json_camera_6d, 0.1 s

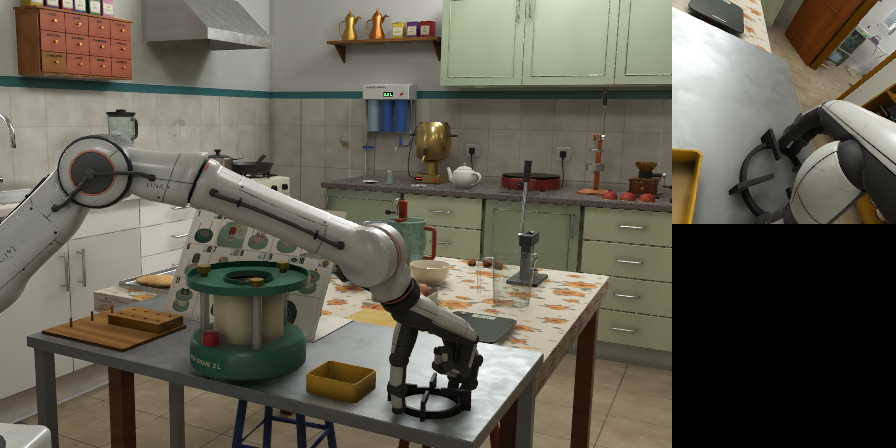R 158 285 1190, 0 99 17, 86 -8 50, 102, tips 21 4 177, 34 127 178, 9 127 178, -14 58 83, -30 58 75. Base. Camera 483, 1 -99 -15
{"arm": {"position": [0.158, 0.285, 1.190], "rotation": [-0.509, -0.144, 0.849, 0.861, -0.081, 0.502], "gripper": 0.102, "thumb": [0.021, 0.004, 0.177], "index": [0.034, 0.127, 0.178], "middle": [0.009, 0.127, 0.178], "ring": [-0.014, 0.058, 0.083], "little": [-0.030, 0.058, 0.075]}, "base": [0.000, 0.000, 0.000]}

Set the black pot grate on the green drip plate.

{"arm": {"position": [0.159, 0.260, 1.187], "rotation": [-0.509, -0.143, 0.849, 0.861, -0.087, 0.501], "gripper": 0.087, "thumb": [0.022, 0.032, 0.176], "index": [0.033, 0.113, 0.178], "middle": [0.009, 0.115, 0.177], "ring": [-0.015, 0.059, 0.080], "little": [-0.030, 0.059, 0.072]}, "base": [0.000, 0.000, 0.000]}
